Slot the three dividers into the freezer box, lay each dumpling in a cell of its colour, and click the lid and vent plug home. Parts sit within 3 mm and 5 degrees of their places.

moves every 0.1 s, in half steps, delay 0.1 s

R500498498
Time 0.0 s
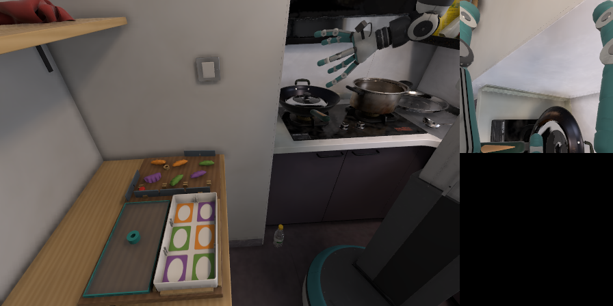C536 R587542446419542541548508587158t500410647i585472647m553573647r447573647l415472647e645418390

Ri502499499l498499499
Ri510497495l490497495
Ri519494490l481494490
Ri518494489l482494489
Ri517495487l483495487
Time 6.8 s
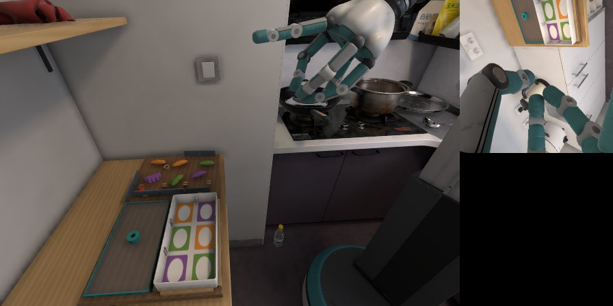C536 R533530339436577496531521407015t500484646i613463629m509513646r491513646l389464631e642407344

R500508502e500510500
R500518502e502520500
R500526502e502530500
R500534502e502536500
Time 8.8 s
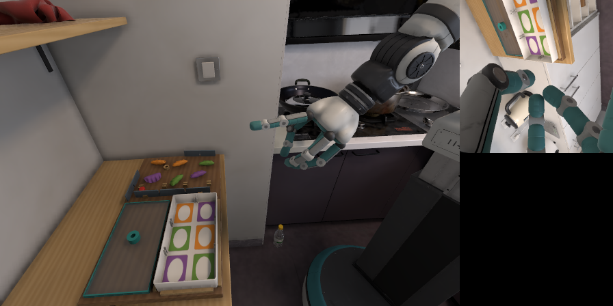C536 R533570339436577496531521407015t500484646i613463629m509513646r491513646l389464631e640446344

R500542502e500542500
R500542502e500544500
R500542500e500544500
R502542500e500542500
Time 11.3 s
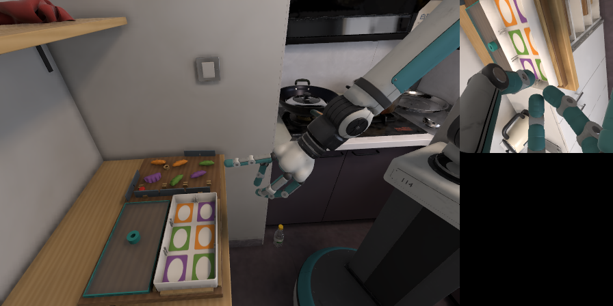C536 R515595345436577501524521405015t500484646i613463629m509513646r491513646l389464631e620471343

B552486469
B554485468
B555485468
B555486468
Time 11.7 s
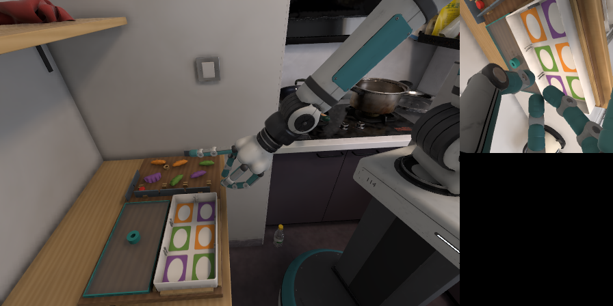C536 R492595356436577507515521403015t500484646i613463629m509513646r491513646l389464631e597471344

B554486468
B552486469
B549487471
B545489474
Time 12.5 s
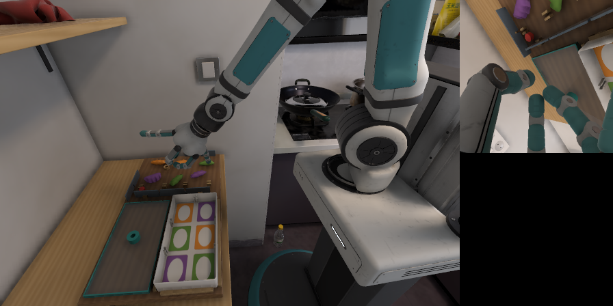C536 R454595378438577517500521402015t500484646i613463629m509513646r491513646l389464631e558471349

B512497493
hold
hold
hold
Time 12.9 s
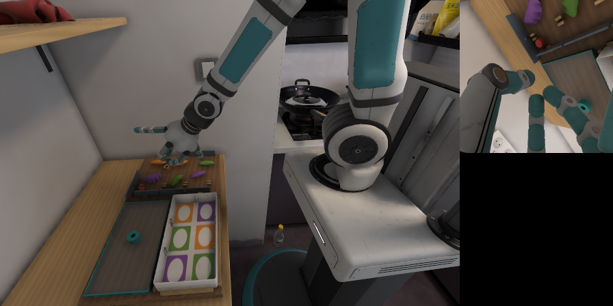C536 R450595381439577518498521402015t500484646i613463629m509513646r491513646l389464631e555471350

hold
hold
R495514507497502488500
R491530512495502477500
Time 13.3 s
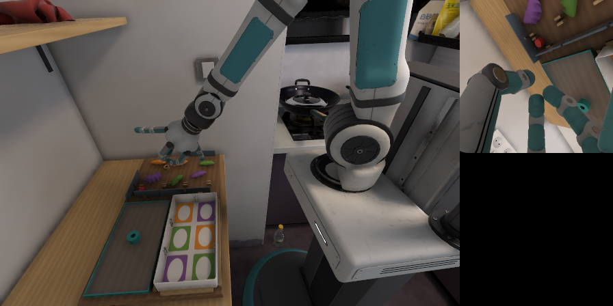C536 R451595381439577518498521402015t500484646i613463629m509513646r491513646l389464631e554472351

R487540513491502469500
R488542511488500468500
R490542509488500468500
R494542508490502465500
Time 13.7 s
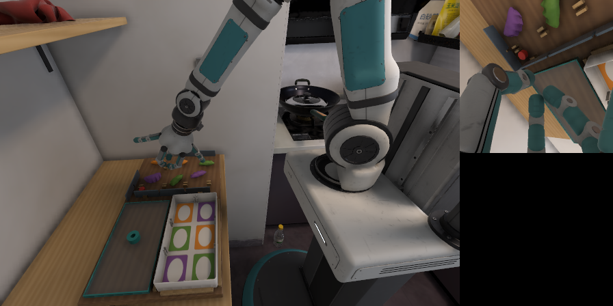C536 R448604384458590513501515401015t500484646i613463629m509513646r491513646l389464631e541475355

R497538507490502465500
R499536504488502466500
R500534502486500466500
R502532500487500468500
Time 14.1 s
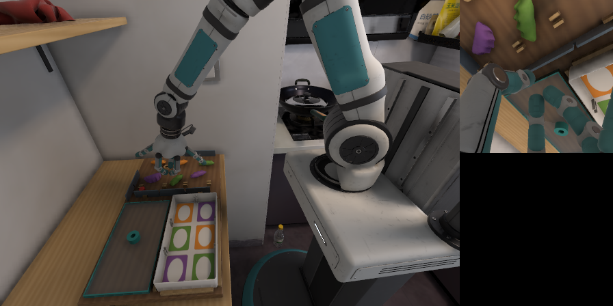C536 R448613384483598505503506400015t500484646i613463629m509513646r491513646l389464631e527482359

R503530497487498468500
R507526496485498469500
R507522494485498471500
R507518494488498474500
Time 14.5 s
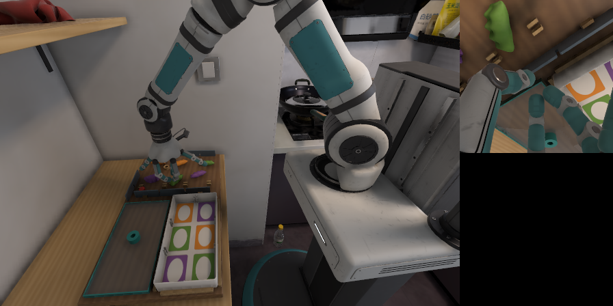C536 R449619383506600495504494400015t500484646i613463629m509513646r491513646l389464631e516490363

R505510497492500483500
R504502499497500495500
hold
hold
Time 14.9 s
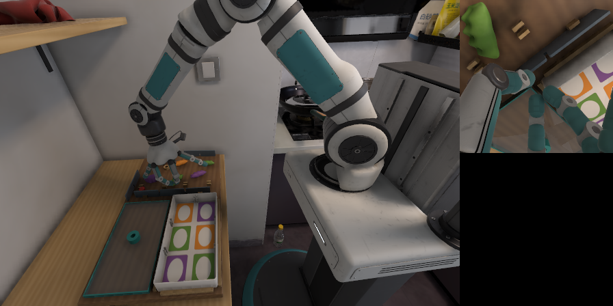C536 R450621383516598490503489401015t500484646i613463629m509513646r491513646l389464631e513493365

R506514501
R510532500
R512542499
R508544500t500502500m500499500r500499500
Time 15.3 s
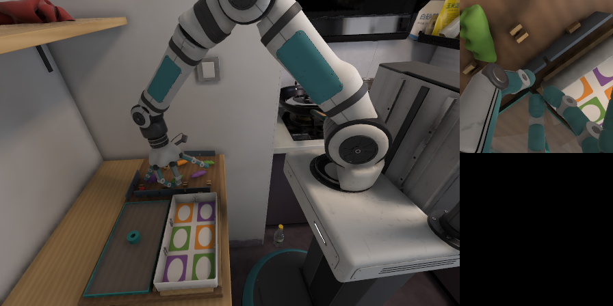C536 R451625382516598490504489401015t500484646i613463629m509513646r491513646l389464631e512494365

R506540501t500505500m498497500r502497500
R504530499
R502516500t500505500m497496500r503496500
Rt500505500m497496500r503496500
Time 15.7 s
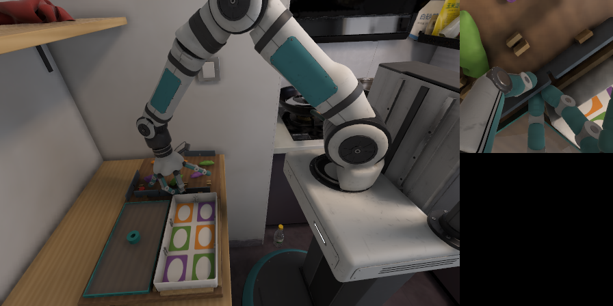C536 R452634382516598490504489401009t500488647i613463629m508510646r492510646l389464631e508498367

Rt500505500m497496500r503496500
Rt500500499m497497500r504495501
R502498500500498500500t500511492i498501502m493491493r507491493l500500499
Rt500522483i494502505m487483485r513483484l502501502
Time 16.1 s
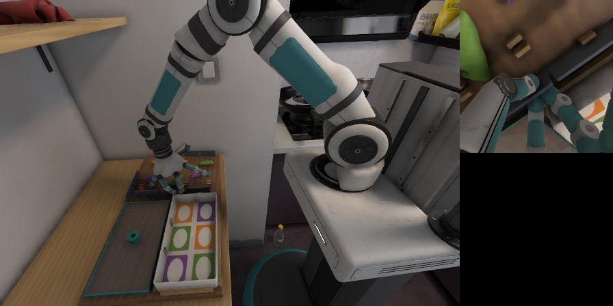C536 R452634382516598490504490401004t500490647i613463629m507508648r494508649l389464631e508498366

Rt500530477i494502505m483478478r517478477l505502504
Rt500528478i494502505r516479479l506502505
Ri494502505m484479480l506502505
Ri494502505l506502505
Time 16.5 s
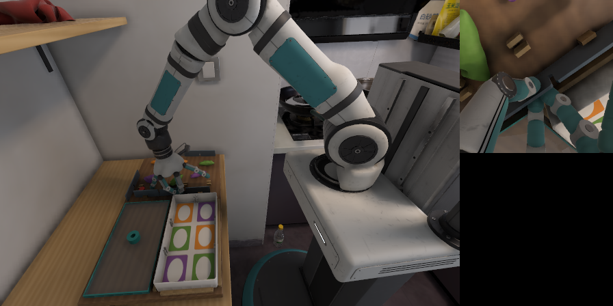C536 R452634382516598490505490401000t500493645i606466635m505507646r494507647l395466636e508498366

Ri494502504l504501503
Ri494502504
Ri494502504
Ri494502504
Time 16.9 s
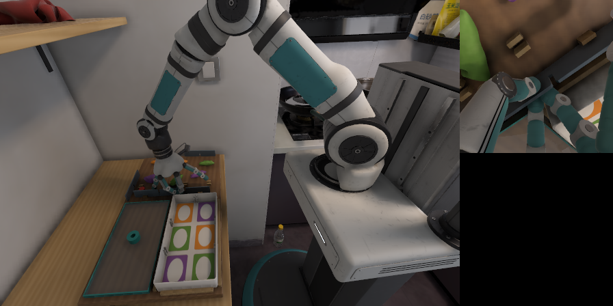C536 R452634382516598490505490401000t500493645i599468640m505507646r494507646l399467640e508498366

hold
hold
R503476497
R505454495
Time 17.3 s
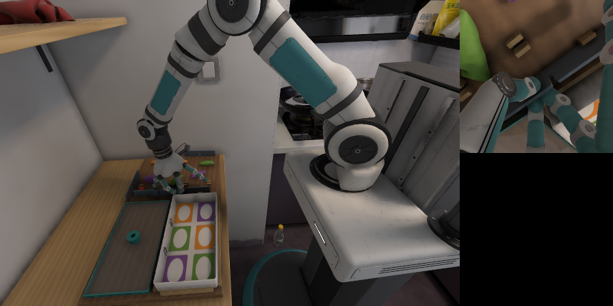C536 R452634382516598490504489401000t500493645i593470644m505507646r494507646l400467640e509497366

R510438481499500504500
R516434463497500507500
R524446437496502509500
R531468419496506509500
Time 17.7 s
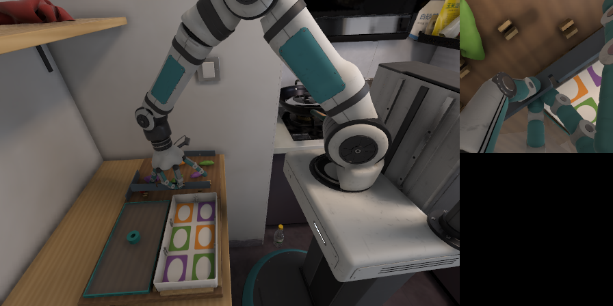C536 R454623378514599490505489401000t500493645i593470644m505507646r494507646l400467640e516490363

R531486421497522507500
R527496430499542504500
R523500439500562500500
R522500444500572498500i501500499m484478479r516480481l501500500
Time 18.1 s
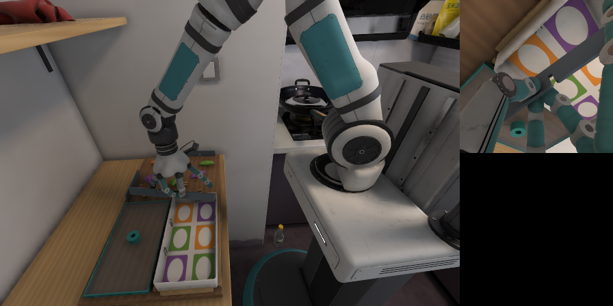C536 R460619360505599487483488402000t500493645i593470644m505507646r494507646l400467640e526482354

R522500446497576497500
R524502445497578495500
R522500446497578495500i498500501l504501502
R522500446495578495500i497501501l506502503
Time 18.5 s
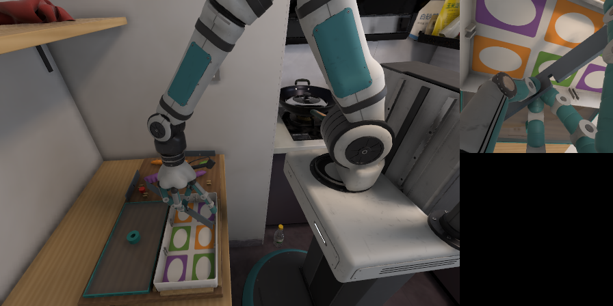C536 R464619350501599484439488422000t500493645i594470643m505507646r494507647l401468640e529480351

R522500446493578495500
R522500446492576494500i498501501l505502503
R520500452492570494500i498501501l505502502
R518500461493558495500
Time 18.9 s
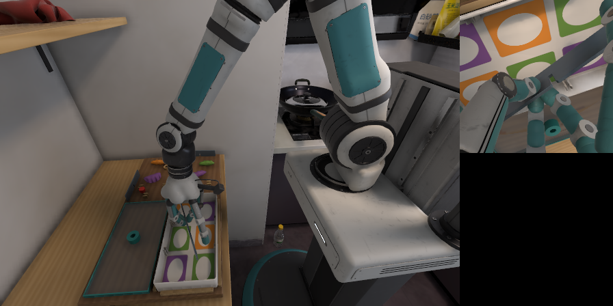C536 R468619338495598482406489468000t500493645i591471644m505507646r494507647l407470643e534477347

R511498477495534497500
R505498493498512498500
hold
hold
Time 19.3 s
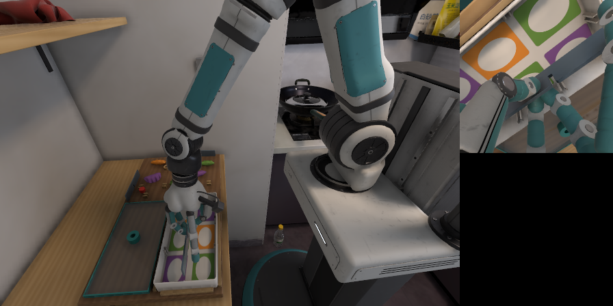C536 R470620332492598481400491496000t500493645i589471645m505507646r494507647l411471645e536477345

hold
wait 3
R503498503
Rt499526479m484477478
hold
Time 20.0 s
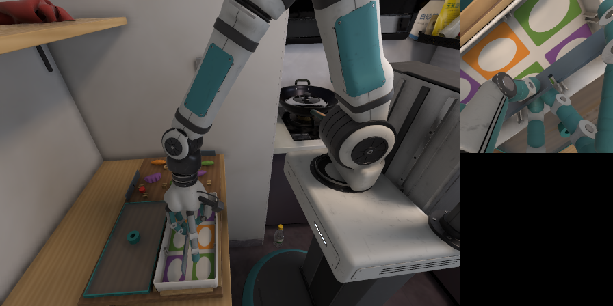C536 R471620332493598481400492496000t500493645i589471645m505507646r494507647l411471645e536477346

hold
R500502498502502500500
R499508496
R500512498
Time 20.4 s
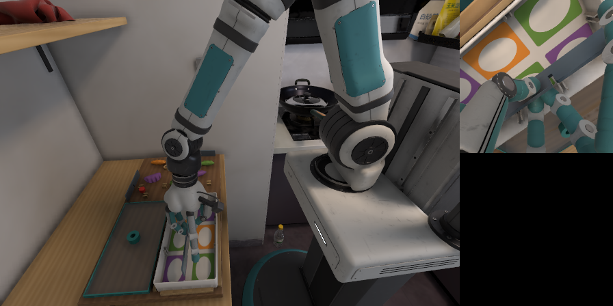C536 R470621332493598481400492497000t500493645i589471645m505507646r494507646l411471645e535477345

R500514502
R501512504
R503512503
R503510503502500502500t499526479m483477478r516481482
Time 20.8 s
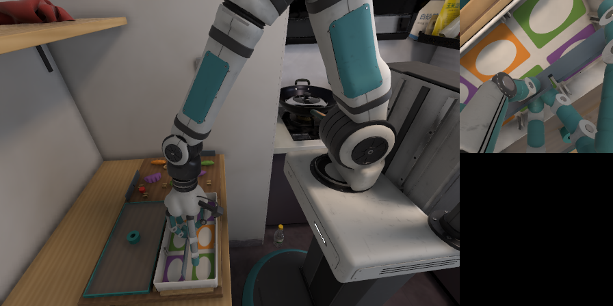C536 R470623332493598481400492497000t500493645i589471645m505507646r494507646l411471645e533478345

R503510503
R502512502502500500500
R502516500502500500500
R500518500504500501500
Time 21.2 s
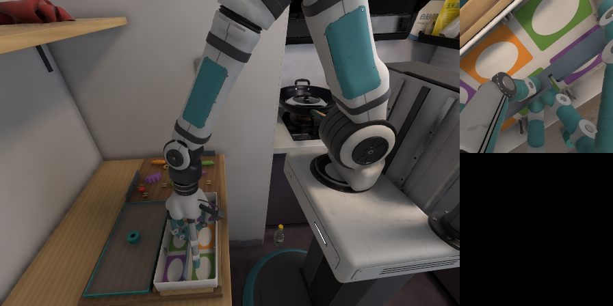C536 R470627332493598483400492496000t500493645i589471645m505507646r494507647l411471645e530479345

R500520502
R502520502
R502520502
R502516502
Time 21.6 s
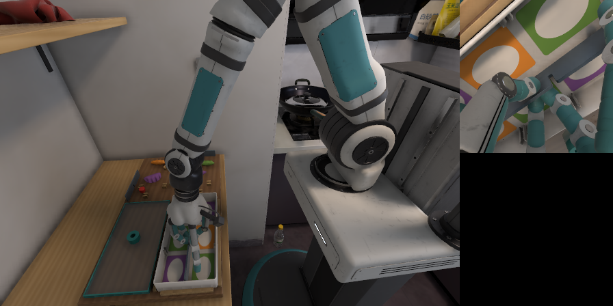C536 R470632332492599485400492496000t500493645i589471645m505507646r494507647l411471645e526481344

R502512502
hold
R500500502
hold
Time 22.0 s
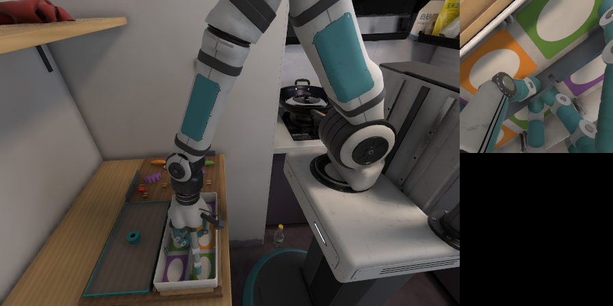C536 R470633332492599485400491496000t500493645i589471645m505507646r494507647l411471645e524482344

hold
Rt499514491m491487490r508490492
Rt500499500m500499500r500499500
Rm500501500r500501500
hold
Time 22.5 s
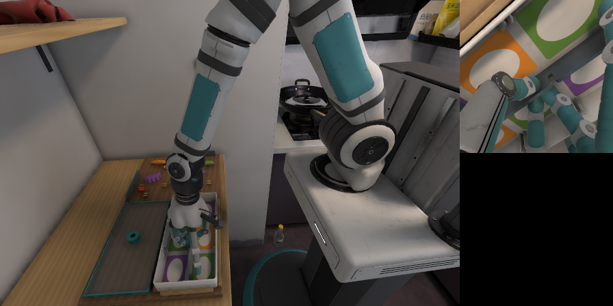C536 R470633332492599485400491496004t500491646i589471645m506508647r493508647l411471645e524482344

Rt500500499m500500499r500500499
Rt500499499i502499499m501501499r500501499l498499499
Rt500496499i503499499m502503499r498503499l497499499
Rt500496500
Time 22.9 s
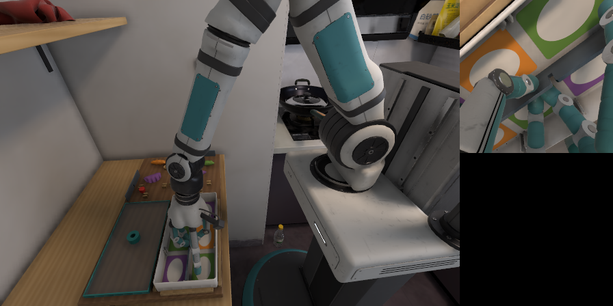C536 R470633332492599485400491496008t500489645i591471645m508510646r492510647l410471644e524482344

Rt500498500m501502500
Rt500500501i505498497l495498497
Rt500499501i511496493l488496493
Ri512496492l485495490
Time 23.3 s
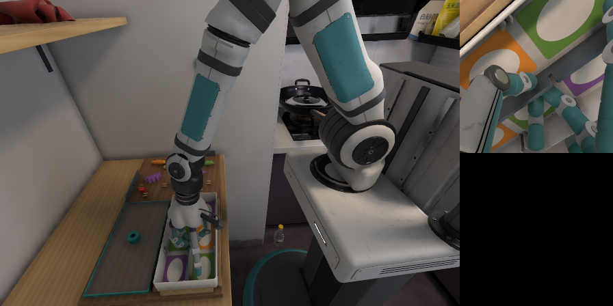C536 R470633332492599485400491496012t500487646i597469641m508511646r491512646l403468641e524482344

Ri512496491l486496490
Ri510497492l491497493
Rt500499500i508497493l494498495
R503486505500502500500
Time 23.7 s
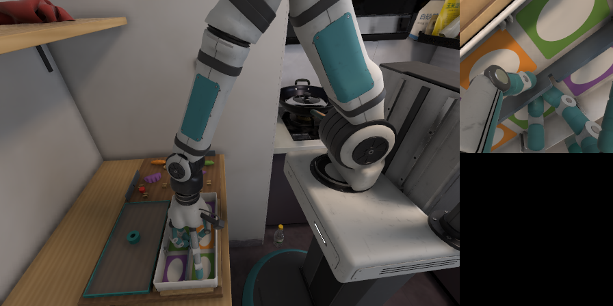C536 R470633332492599485400491496013t500486646i610464632m508511646r491512646l389464631e524482344

R503464512500504500500
R503448530500512498500t500500501
R504448554502524498500l499500499
R506458579503534497500
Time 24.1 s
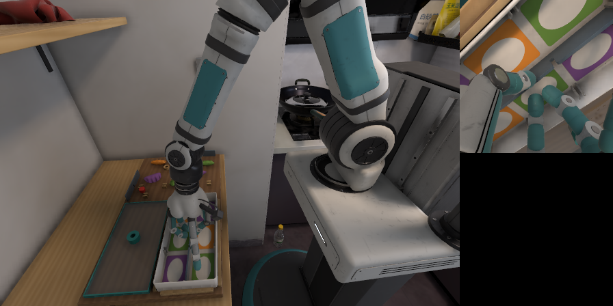C536 R470624338491599486400492506013t500485647i612463629m508511646r491512646l388464630e532478347

R507474593503540495500
R505488601503544495500
R504498606503546497500
R506502607504546499500t500499500m501501501
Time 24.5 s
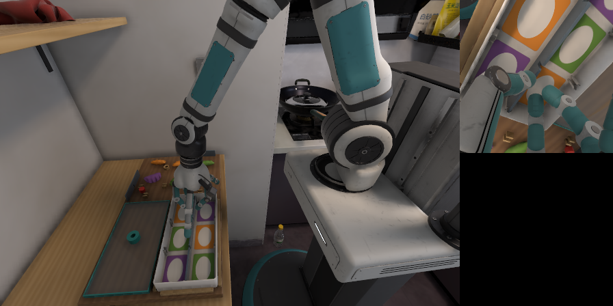C536 R471621359490599490407495536013t500485647i612463629m508511646r491512646l387464629e536477353

R507504609504546499500
R506504607504546499500r500501500
R506506607504546499500
R506506607504546501500
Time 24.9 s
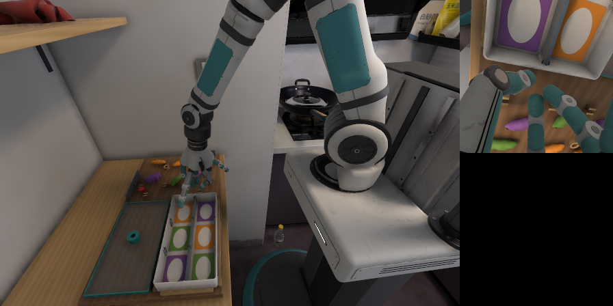C536 R472622382489599496425494565015t500484647i612463629m509512647r491512646l387464629e535478361

R506504607504546501500
R506504605504546501500
R506504605502546502500
R506504605503546503500m500501500
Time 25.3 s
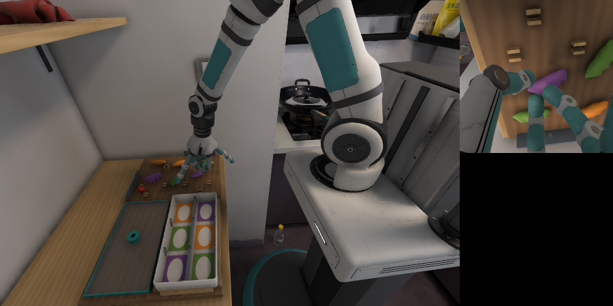C536 R473623405487599501451493587015t500484647i612463629m509512647r491513646l387464629e533481370

R506504607503548503500
R506504605503548505500
R506504605503546505500
R504502598503542505500
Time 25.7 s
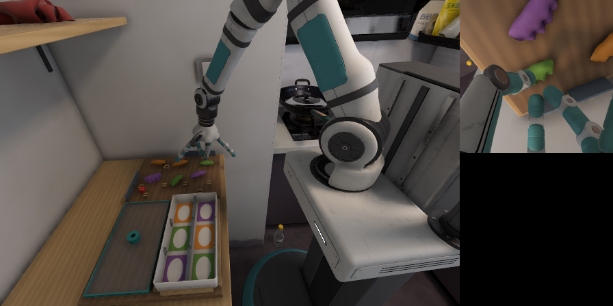C536 R474625428486599507484491598015t500484647i612463629m509513647r491513646l387464629e532485379

R505502585501536506500
R506502560501526504500
R504500528
hold
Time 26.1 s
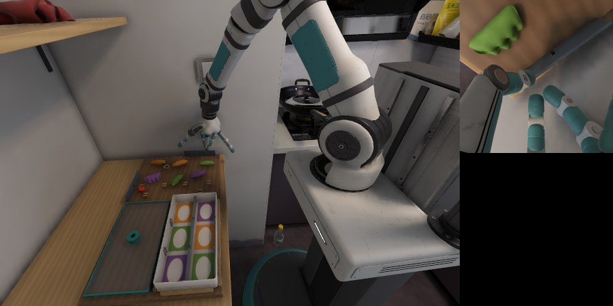C536 R474625442485598510504490599015t500484647i612463629m509513647r491513646l387464629e531489385

hold
hold
hold
R501498496
hold
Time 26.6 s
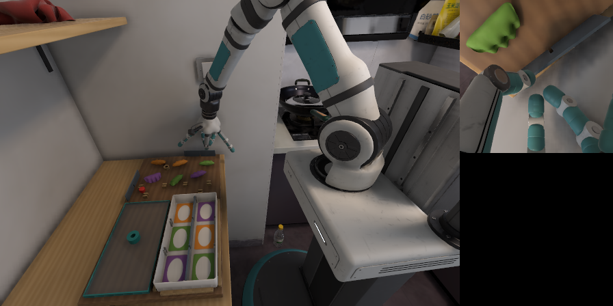C536 R474625441485598510503490599015t500484647i612463629m509513647r491513646l387464629e531489385

R501498496
hold
hold
hold
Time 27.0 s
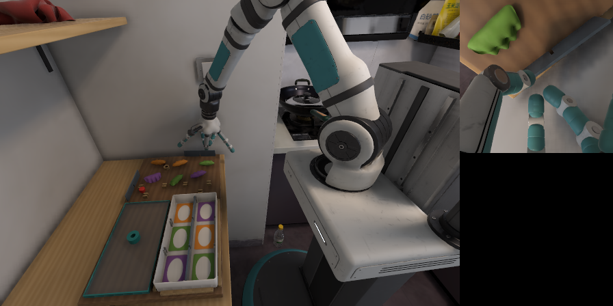C536 R474625441485598511503490599015t500484647i612463629m509513647r491513646l387464629e531489385

R500516502
R500534502500502502500t500503500m499498500r501499500
R500542502t500506500m497495500r503496500
R502534502
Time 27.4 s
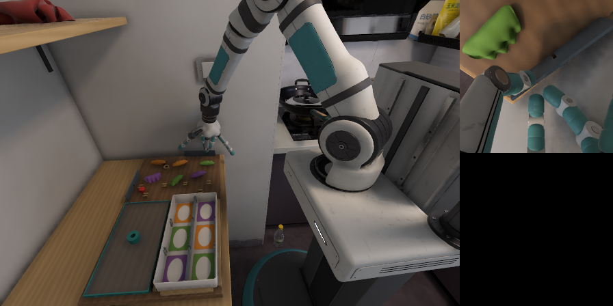C536 R474631441484598511504490599011t500487647i612463629m508511647r492512647l387464629e529491387

R502520500t500506499m496495499r503496500
Rt500506500m496495500r503496500
Rt500501500m497496501r504496500
Rt500506496m495494495r504495496l501500501
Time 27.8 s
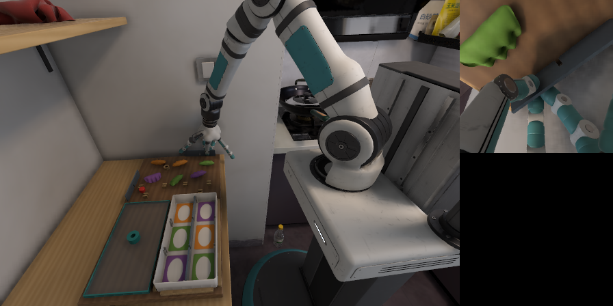C536 R474634441484598511504490599004t500491648i612463629m507508649r493509648l387464629e528493389

Rt500518486i496501504m489485486r510487488l505501504
Rt500528477i494502505m484479479r516480480l506502505
Rt500529476i494502505m483478478r517478479l506502505
Ri494502505m484478479l506502505
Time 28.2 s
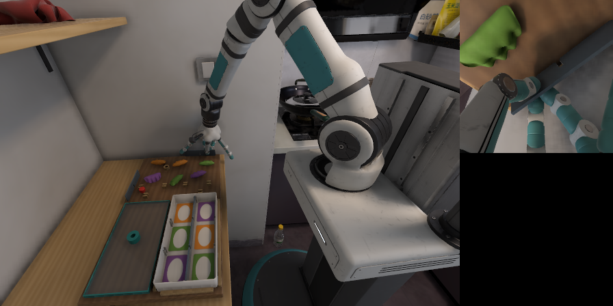C536 R474634441484598511504490599000t500494645i607465634m505507647r494507646l393465634e528493389

Rt500527478i494502505l506502505
Ri494502504m484478480l506502504
R502494498i494502504l506502504
R503472493i494502504l506502504
